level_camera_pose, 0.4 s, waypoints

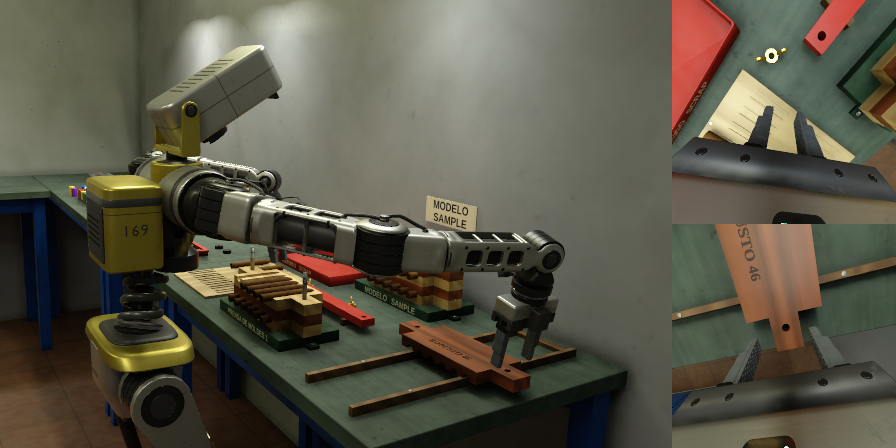R 336 463 1153, -11 98 17, 85 0 53, 68. L -143 451 1785, 16 98 -11, -54 -1 -84, 30. Base. Camera 1400, 1 19 98, 100 -3 0
R584616538489598517585500553068 L464613696516598489446499416030 B500500500

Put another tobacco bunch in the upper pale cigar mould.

L463618723519598504522500402030
